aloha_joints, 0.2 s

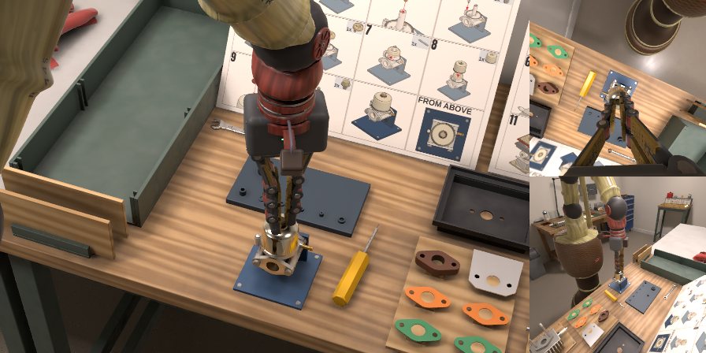R joints 19 22 13 106 -1 39 -38, 547 -176 125, 0 -1 -100, -35 94 -1, 6. Torso joints 246. Base. Camera -183 -324 947, 68 16 -71, 25 -97 2
[0.326, 0.380, 0.219, 1.850, -0.012, 0.683, -0.671, 0.05, 0.246, 0.000, 0.000, 0.000]

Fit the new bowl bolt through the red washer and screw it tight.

[0.329, 0.374, 0.226, 1.847, 0.001, 0.685, -0.192, 0.03, 0.246, 0.000, 0.000, 0.000]
